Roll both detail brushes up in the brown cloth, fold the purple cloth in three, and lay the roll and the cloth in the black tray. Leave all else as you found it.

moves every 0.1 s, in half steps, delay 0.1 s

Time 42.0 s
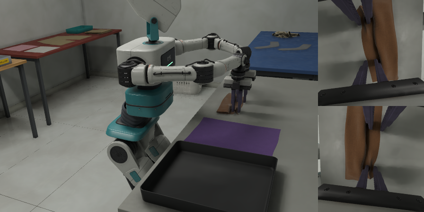C522 R593664622500600500591500459009e544594566 L607664655500600500409501541014e576594724

R492508503500500500497 L491506504500500500497
R492508503
R496508500499500502506 L496506503501500503508
L499506502
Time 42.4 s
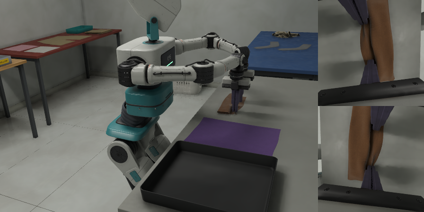C522 R592664623501600500591499459002e544594565 L606664656501600499409501541000e576593725

hold
R497508501500502500495
hold
hold
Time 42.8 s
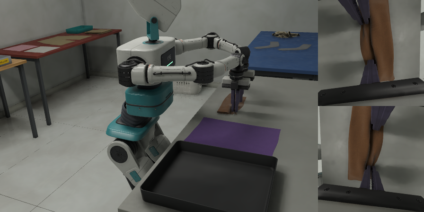C522 R592664623501600500591499458006e544594565 L606664656500600500409500541000e576594725

L499506502500500500495
hold
hold
hold
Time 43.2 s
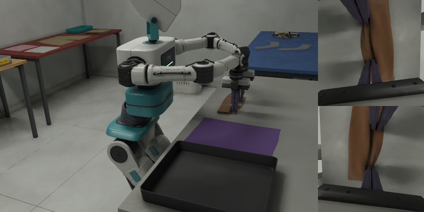C522 R592664623501600500591499458002e544594565 L606664656501600499409501541000e576594725

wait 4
L499500502
L502494501502500501534
L505492498501500503500
L509496496500500504540
